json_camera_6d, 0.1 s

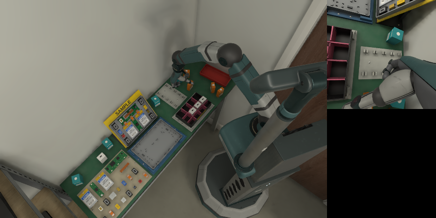R 123 -159 1478, 61 28 74, -78 40 49, 64, tips 49 -14 119, 23 65 96, 5 67 101. Base. Camera 2134, -5 -49 -87
{"arm": {"position": [0.123, -0.159, 1.478], "rotation": [0.159, 0.873, -0.462, -0.775, 0.400, 0.489], "gripper": 0.064, "thumb": [0.049, -0.014, 0.119], "index": [0.023, 0.065, 0.096], "middle": [0.005, 0.067, 0.101]}, "base": [0.000, 0.000, 0.000]}

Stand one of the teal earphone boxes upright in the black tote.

{"arm": {"position": [0.114, -0.182, 1.492], "rotation": [0.295, 0.838, -0.459, -0.745, 0.502, 0.440], "gripper": 0.064, "thumb": [0.031, -0.014, 0.122], "index": [0.023, 0.065, 0.096], "middle": [0.005, 0.067, 0.101]}, "base": [0.000, 0.000, 0.000]}
